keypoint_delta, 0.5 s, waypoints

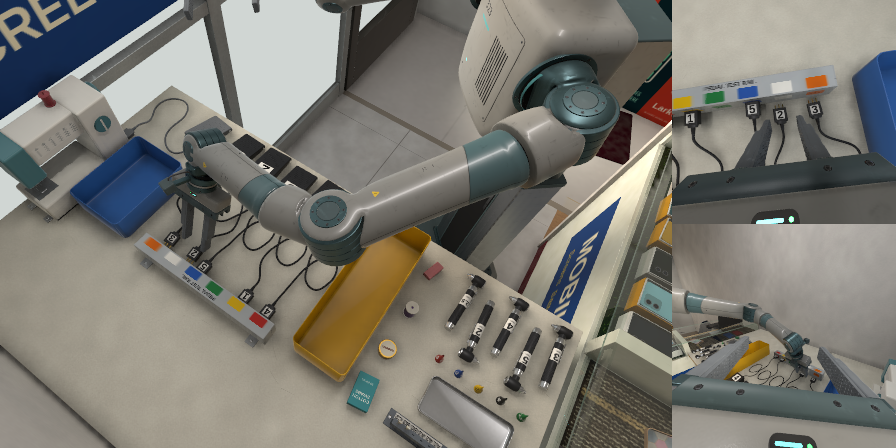R -198 567 810, 9 13 -99, -99 14 -7, 128. L -273 922 456, -22 92 -33, -83 0 56, 47. Camera 966, 5 87 48, 100 -6 0

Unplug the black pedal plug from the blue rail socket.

R500499500500501499500501499 L530506440502503502502502502
